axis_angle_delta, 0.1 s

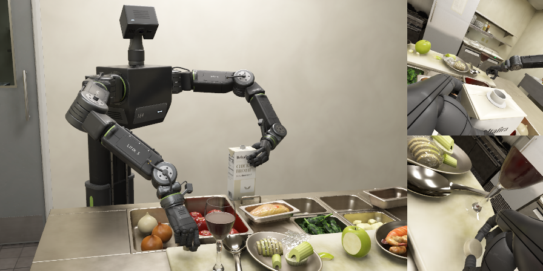R 602 -431 38, 0 1 -100, 93 -36 0, 13, tips 14 22 91, 14 56 92, 5 38 52, -8 36 47, -19 35 42. L 507 84 162, -60 -71 -38, -77 64 0, 54, tips 14 -8 105, 18 -76 107, 4 -74 106, -10 -74 103, -22 -74 92. Camera 1177 -1268 572, -52 82 -22, 84 54 2

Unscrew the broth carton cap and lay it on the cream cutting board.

right position: 0.3 -0.1 -1.7; rotation: -0.99 -0.14 -0.03 0.4; gripper: 0.0; thumb: 0.0 1.1 -0.5; index: 0.3 -1.5 -0.8; middle: 0.0 0.0 0.0; ring: 0.0 -0.1 0.1; little: 0.0 0.0 0.0
left position: 0.0 0.0 -0.2; rotation: -0.45 0.88 -0.16 0.1; gripper: 3.9; thumb: -0.3 -3.7 -0.9; index: -0.1 0.7 0.1; middle: 0.0 1.2 -0.2; ring: 0.0 0.4 0.0; little: 0.0 0.2 0.0
